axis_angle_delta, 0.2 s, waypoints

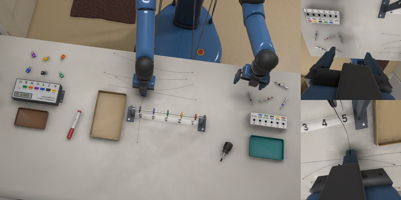R 632 -88 804, 20 3 -98, 13 -99 0, 3. L 535 335 974, 0 0 -100, 0 -100 0, 94. Camera 1124 58 2278, -30 -7 -95, -26 97 1

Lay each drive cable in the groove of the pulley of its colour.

right position: 0.4 0.1 -0.7; rotation: 0.11 -0.97 -0.22 2.1; gripper: 1.3
left position: -0.1 0.0 0.0
